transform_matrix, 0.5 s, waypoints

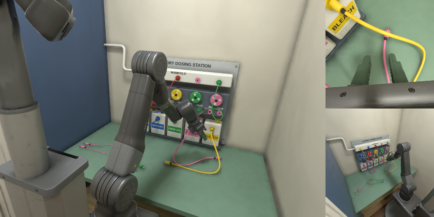R 605 -221 162, 38 -42 -82, -74 -67 1, 30. Base. Camera -345 -300 663, 89 31 -35, 34 -94 4
matrix: 0.555 -0.741 0.379 0.605 -0.607 -0.672 -0.425 -0.221 0.569 0.006 -0.822 0.162; gripper: 0.030
base: 0.000 0.000 0.000

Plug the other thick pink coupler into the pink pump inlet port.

matrix: 0.276 -0.922 0.272 0.621 -0.652 -0.387 -0.652 -0.236 0.706 0.002 -0.708 0.088
